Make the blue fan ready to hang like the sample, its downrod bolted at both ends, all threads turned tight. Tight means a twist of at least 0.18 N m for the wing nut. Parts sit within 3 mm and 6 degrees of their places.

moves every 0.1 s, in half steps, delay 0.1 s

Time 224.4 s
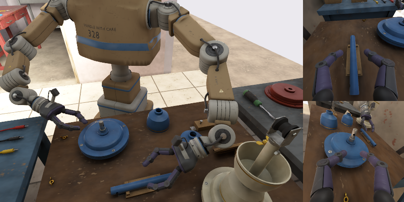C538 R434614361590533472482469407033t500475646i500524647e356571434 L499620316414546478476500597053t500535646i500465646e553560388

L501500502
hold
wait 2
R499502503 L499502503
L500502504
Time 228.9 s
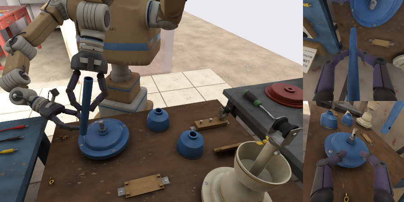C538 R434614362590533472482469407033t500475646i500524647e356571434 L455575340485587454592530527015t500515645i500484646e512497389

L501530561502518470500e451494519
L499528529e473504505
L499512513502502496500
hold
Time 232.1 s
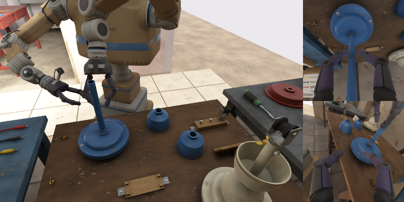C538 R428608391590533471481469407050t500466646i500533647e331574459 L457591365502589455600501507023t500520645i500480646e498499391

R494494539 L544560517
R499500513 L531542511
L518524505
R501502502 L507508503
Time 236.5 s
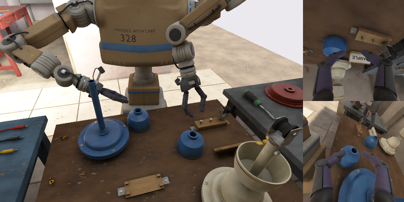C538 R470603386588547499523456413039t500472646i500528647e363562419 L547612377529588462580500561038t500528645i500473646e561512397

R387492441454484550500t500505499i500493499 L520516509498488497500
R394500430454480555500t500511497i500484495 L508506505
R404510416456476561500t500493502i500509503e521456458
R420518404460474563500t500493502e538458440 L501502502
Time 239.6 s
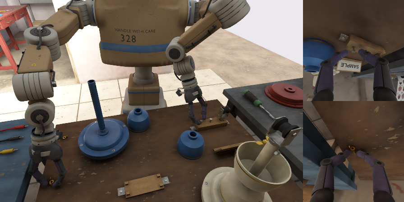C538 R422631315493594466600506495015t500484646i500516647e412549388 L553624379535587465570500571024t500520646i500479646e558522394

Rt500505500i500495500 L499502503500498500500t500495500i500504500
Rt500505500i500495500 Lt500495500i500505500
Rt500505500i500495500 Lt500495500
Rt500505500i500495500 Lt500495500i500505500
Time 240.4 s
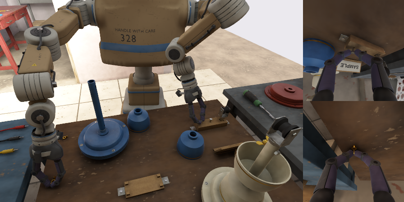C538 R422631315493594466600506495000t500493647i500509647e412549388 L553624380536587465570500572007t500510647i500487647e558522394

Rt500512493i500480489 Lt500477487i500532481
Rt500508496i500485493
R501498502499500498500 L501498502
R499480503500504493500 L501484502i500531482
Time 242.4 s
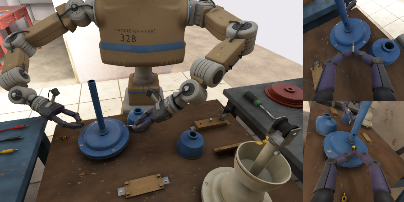C538 R434613361590534472484468407000t500495645i500507646e358567433 L484610357422562511520509598003t500509645i500488646e572547394

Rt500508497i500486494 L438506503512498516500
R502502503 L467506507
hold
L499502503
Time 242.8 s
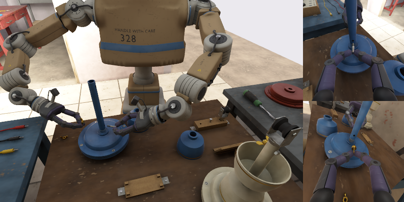C538 R434614361590533473484468407000t500494645i500507646e358567433 L470610356414549517518499598003t500509645i500488646e557555394

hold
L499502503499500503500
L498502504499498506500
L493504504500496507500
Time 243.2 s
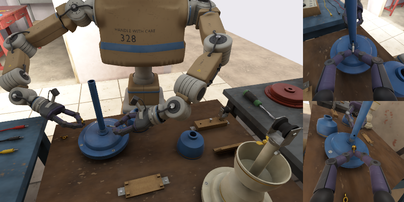C538 R434614361590533473484468407000t500494646i500508646e358567433 L470610356414548516518499598003t500509645i500488646e557555394

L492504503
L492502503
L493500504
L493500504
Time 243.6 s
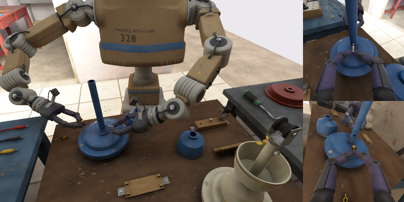C538 R434614361590533473484468407000t500494646i500508646e358567433 L468610356412545515516500599003t500509645i500488646e558557395

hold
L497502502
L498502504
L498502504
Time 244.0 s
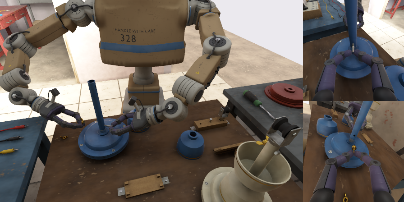C538 R434614361590533473484468407000t500494646i500508646e358567433 L467610356412545515516500599003t500509645i500488646e557557395

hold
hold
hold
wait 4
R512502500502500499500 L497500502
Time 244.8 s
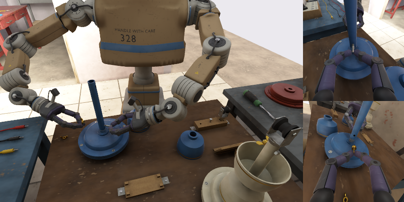C538 R434614361590533473484468407000t500494646i500508646e358567433 L466611356412545515516500599003t500508645i500488646e557557395

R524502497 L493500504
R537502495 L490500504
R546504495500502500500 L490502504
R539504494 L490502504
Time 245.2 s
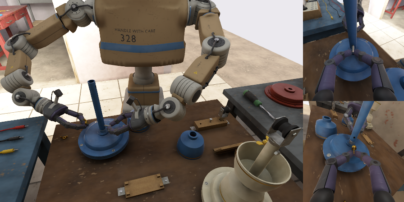C538 R438614361591533473483469406000t500494646i500508646e359569431 L465610357412545515516500599003t500508645i500488646e556557395

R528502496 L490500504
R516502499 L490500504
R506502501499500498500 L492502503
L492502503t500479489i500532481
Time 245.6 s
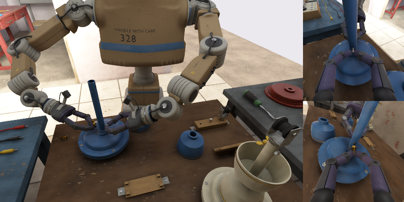C538 R445614359590533473483470406000t500494646i500508646e362572429 L463610357412545515516500599003t500508645i500488646e554558395

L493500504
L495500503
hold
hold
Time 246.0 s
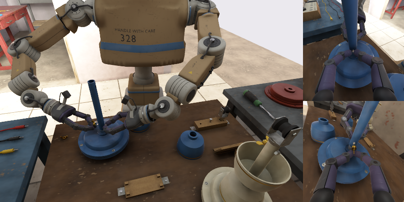C538 R445614359591532472482469406000t500494646i500508646e362572429 L461610357412545515516500599003t500509645i500488646e552558395

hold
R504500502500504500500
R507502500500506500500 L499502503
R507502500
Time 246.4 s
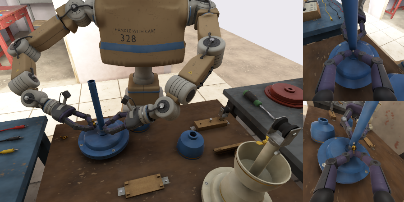C538 R446614359590532472481470407000t500494646i500508646e362572430 L461610357412545515516500599003t500509645i500488646e552558395

R507500500
R507500500
hold
R504500502
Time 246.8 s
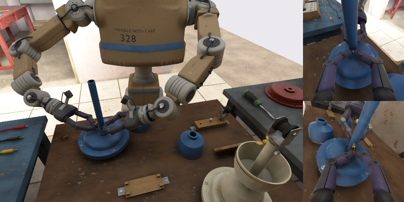C538 R447614359590532470480469407000t500494646i500508646e362573430 L461610357412545515516500599003t500508645i500488646e552558395

R504498502
hold
R501498502
hold
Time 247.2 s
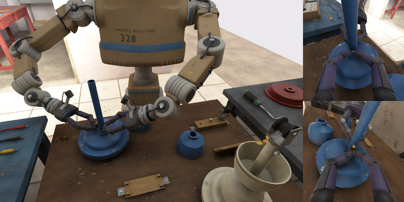C538 R447614359590532470480469407000t500494646i500508646e362573430 L461610357412545515516500599003t500508645i500488646e552558395

R503502501
hold
R504502502
hold
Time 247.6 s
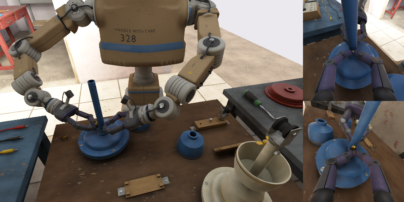C538 R448614359590532470480469407000t500494646i500508646e362573430 L461610357412545515516500599003t500508645i500488646e552558395

hold
hold
R503500501
R504500500
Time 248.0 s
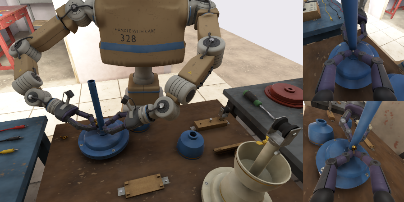C538 R448614359590532470480469407000t500494646i500508646e362573430 L461610357412545515516500599003t500508645i500488646e552558395

R507500500
R506500501502500499500
R504500502514500496500
R504500502527500495500t500511494i500482491
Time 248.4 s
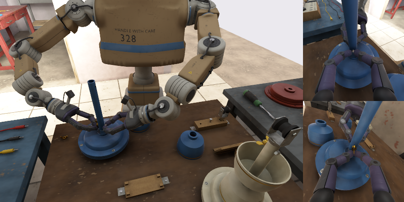C538 R449614359590532471480472406000t500494646i500508646e363573429 L461610357412545515516500599003t500508645i500488646e552558395

R504500502541500493500t500514493i500479489
R503502505550500490500t500516491i500476486
R503500505552500489500t500517490i500473484
R502500503546500490500t500519489i500471482
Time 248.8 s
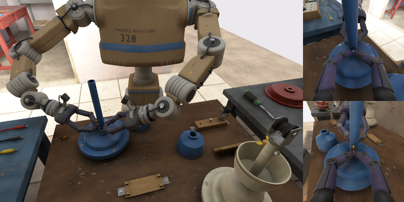C538 R449614360592534481478504402000t500494645i500507646e365573425 L461610357412545515516500599003t500508645i500488646e552558395

R502500503527500495500t500520488i500469481
hold
Rt500518490i500472484
Rt500512494i500481490
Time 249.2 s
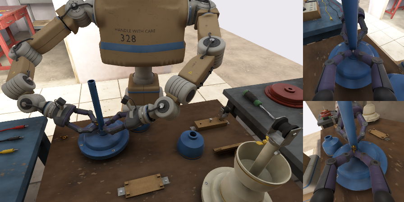C538 R449614360593533486479521405000t500495645i500507646e367573422 L461610357412545515516500599003t500508645i500488646e552558395

Rt500509496i500486493
Rt500503499i500495498
Rt500499500i500501500
Rt500497500i500502500
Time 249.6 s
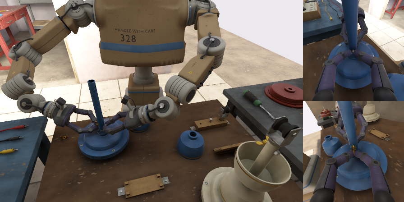C538 R449614360593533487479521405000t500494646i500508646e367573422 L461610357412545515516500599003t500508645i500488646e552558395

Rt500495500i500504500
Rt500493500i500505500
Ri500505500
Ri500503500
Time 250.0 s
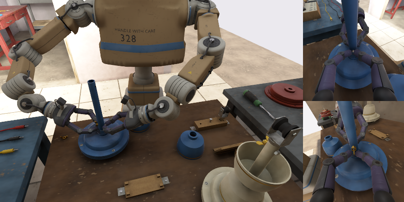C538 R449614360593533487479521404007t500489646i500512646e367573422 L461610357412545515516500599003t500509645i500488646e552558395

hold
hold
R497502502
R489502505498502494500
R480502506497506488500
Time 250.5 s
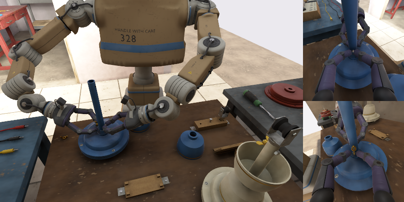C538 R449614360593533487479521404013t500485646i500515646e367573422 L461610357412545515516500599003t500509645i500488646e552558395

R473500503497508483500
R474498500495508484500
R485498498496504490500
hold
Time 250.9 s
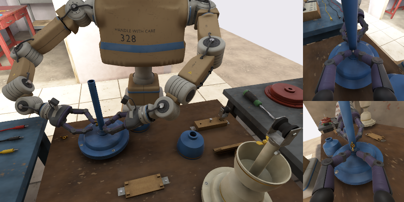C538 R444613360595524482477521405013t500485646i500515646e365575427 L461610357412545515516500599003t500509645i500488646e552558395

hold
hold
Rt500489500i500489498
hold
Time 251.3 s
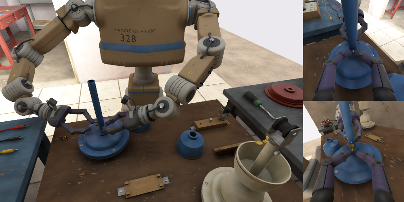C538 R443613360596521481477520405013t500485646i500515646e365575427 L461610357412545515516500599003t500509645i500488646e552558395

Ri500491498
hold
hold
hold
hold
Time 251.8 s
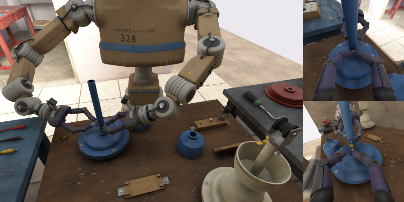C538 R443613360596521481476521405013t500475646i500505644e365575427 L461610357412545515516500599003t500509645i500488646e552558395

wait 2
R500494500453492508500 Lt500483491i500527485
R501488497405482518500e486478497 Lt500486493i500524488
R501486497389476523500 Lt500488495i500521490
R502488499387476524500 Lt500489495i500519491
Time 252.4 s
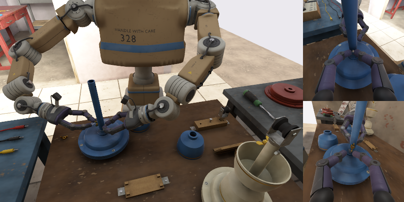C538 R443611359596521480485475404013t500475646i500504644e364573427 L461611357412545515516500599004t500509645i500488646e552558395

R504490502387478524500 Lt500490495i500517492
R503490505387478524500 Lt500490496i500516493
R503494508387476524500 Lt500491496i500515493
R502498511386474525500
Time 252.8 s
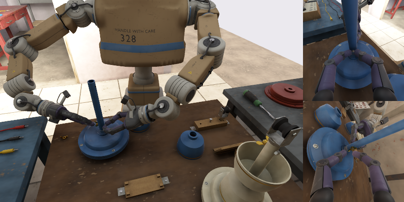C538 R444609360596521479509411456013t500475646i500504644e362569427 L461610357412545515516500599004t500510646i500488646e552558395

R503502512387476524500 Li500514494
R504502510387476524500 Lt500491496
R508504509387476527500 Li500513494
R514506508395476524500e499484491
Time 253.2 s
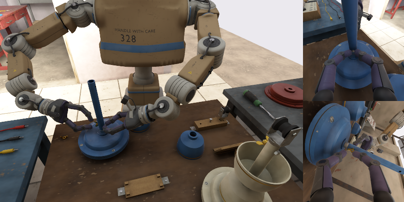C538 R444609362596520479527412539013t500475646i500504644e360566427 L461610357412545515516500599005t500510646i500488646e552558395

R521506503433484514500
R527502497483496503500
R520498494542510492500
R507496493590520481500 Li500513495
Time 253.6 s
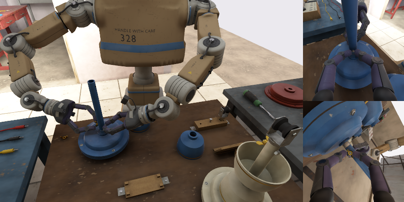C538 R448609362596521480529436571013t500475646i500504644e361565424 L461611357412545515516500599005t500510646i500488646e552558395

R503498493610524476500
R500500493613524476500
R499500491613524476500t500502501
R499502491616526474500t500503501
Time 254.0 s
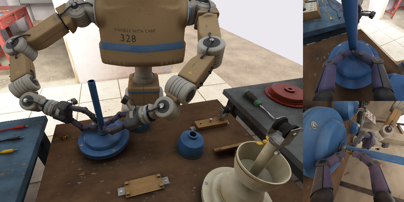C538 R449609360596521480520402493014t500474646i500505644e363568425 L461610357412545515516500599005t500509646i500488646e552558395

R497504492614526475500t500504501i500499501e506512498
R498506494614526475500t500504500e506510498
R500508496613524476500t500503499i500498500
R498510497612524475500t500500499i500497499
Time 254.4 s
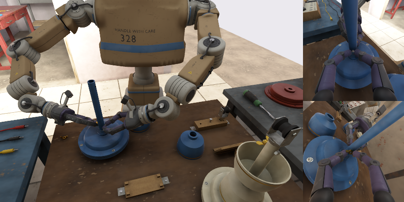C538 R449609358596521479495440420012t500477647i500505645e364571424 L461610357412545515516500599005t500509646i500488646e552558395

R497512499614526475500
R498510501607524478500
R497506502567514486500
R492504503517504497500
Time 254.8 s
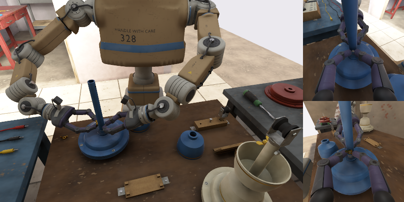C538 R448611357596521479475516404012t500476646i500504645e367576425 L461610357412545515516500599005t500509646i500488646e552558395

R489498505456492509500
R487492506410480519500
R487490506390476524500t500499500i500501499
R490492506386476525500
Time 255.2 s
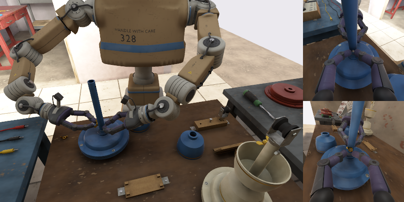C538 R445610358596520479484476404010t500476646i500503645e365574426 L461610357412545515516500599005t500509646i500488646e552558395

R496492509384474526500e486472500
R502494511386474525500e488474496
R504496510387476524500
R504500510388476525500
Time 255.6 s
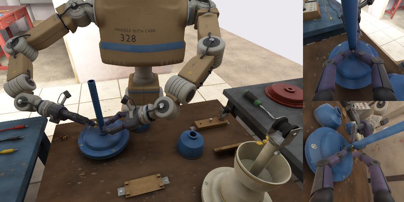C538 R445609359596520479507416447013t500475646i500504644e362569426 L461610357412545515516500599005t500509646i500488646e552558395

R503500512388476525500 L501500502
R503502512387476524500
R502504511386474525500
R501506509388476525500
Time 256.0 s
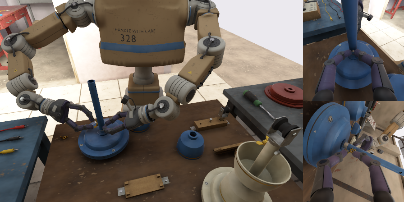C538 R445609361596521479526408529013t500475646i500504644e360566426 L461610357412545515516500599005t500509646i500488646e552558395

R501508509386476525500
R503510508386474525500
R505510504386474525500e501488487
R510510501392476523500e505490485
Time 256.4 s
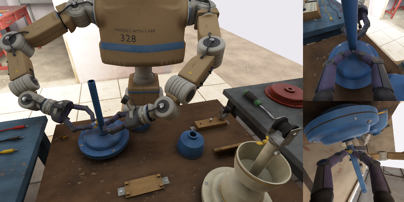C538 R445610363596521479525478594013t500475646i500504644e360564426 L461610357412545515516500599005t500509646i500488646e552558395

R516508499434486516500e506496487
R519504497483498503500
R515498498544510491500
R509492499590520481500
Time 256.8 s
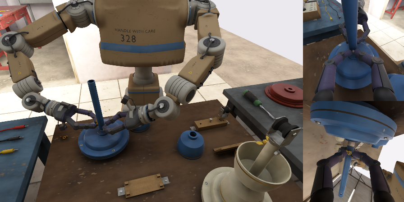C538 R449611362596521479519512597013t500475646i500504644e361564423 L461610357412545515516500599005t500509646i500488646e552558395

R504490500610524476500
R503492498614524475500
R501494494613524476500i500499501
R500496493614526475500t500501499
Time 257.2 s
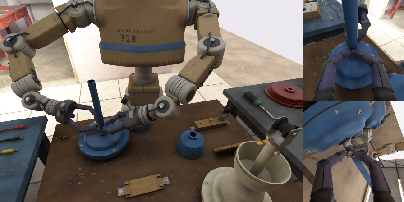C538 R449610362596521479529445578014t500475646i500505644e361566424 L461610357412545515516500599005t500509646i500488646e552558395

R500498493612524475500t500502499i500498501
R500498493614524475500i500498500e506508498
R499500491613524476500t500502499i500497498
R499502491613524476500
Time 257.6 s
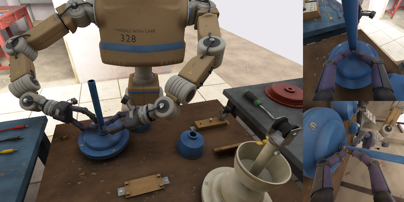C538 R449609360596521480522402503013t500475646i500505645e363568425 L461610357412545515516500599005t500509646i500488646e552558395

R498506494613524476500
R497506495610526476500
R497508495613526476500
R498510497613524476500e509512499
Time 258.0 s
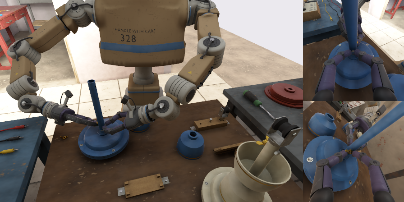C538 R448610358596520479495441420012t500476645i500504644e365572425 L461610357412545515516500599005t500509646i500488646e552558395

R499510498612524475500e509512499
R498510501605524476500
R499508503567516486500
hold
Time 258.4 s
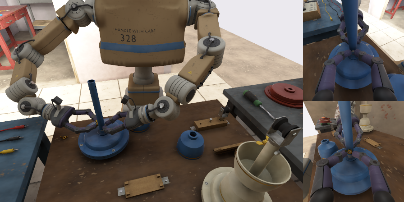C538 R448611357596520479477510403012t500476645i500504644e367576425 L461610357412545515516500599005t500509646i500488646e552558395

R501502502504500500500 Lt500493497i500514494
R501500502500500500500
hold
hold
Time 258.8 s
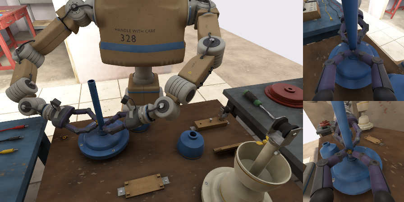C538 R448611357596520479474521406011t500476645i500504644e367576425 L461610357412545515516500599005t500509646i500488646e552558395

R492498503453490511500
R483492503405478522500
R483490506387474527500t500499501i500501500
R486492509386474525500
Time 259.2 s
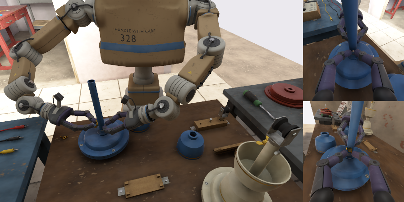C538 R446610358595521479484475404009t500477645i500502644e365574425 L461610357412545515516500599005t500510646i500488646e552558395

R495492510386474525500
R502494511387476524500
R505496511384476526500
R504498510384474526500e490478499
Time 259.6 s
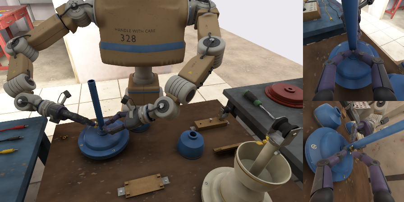C538 R445609360595521479509411455013t500475646i500504644e362570426 L461610357412545515516500599005t500510646i500488646e552558395

R502500511386474525500e491478496
R503504512386474525500
R503504512387476524500
R501506509387476524500
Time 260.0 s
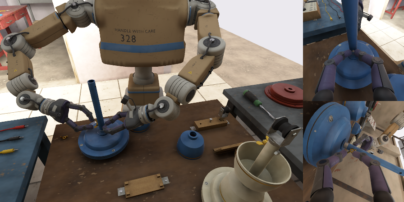C538 R445609362595521479528412539013t500475646i500504644e360566426 L461610357412545515516500599005t500510646i500488646e552558395

R500508507386476525500
R502510506384476526500
R505510504387476527500
R511510502396478523500
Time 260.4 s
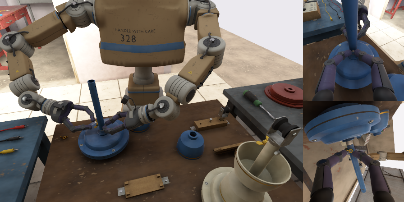C538 R445610363595521478526479594013t500475646i500504644e360564426 L461610357412545515516500599005t500510646i500488646e552558395

R518508498433486514500
R519504497482496505500
R515498498542510492500
R509492499590520481500e500498500
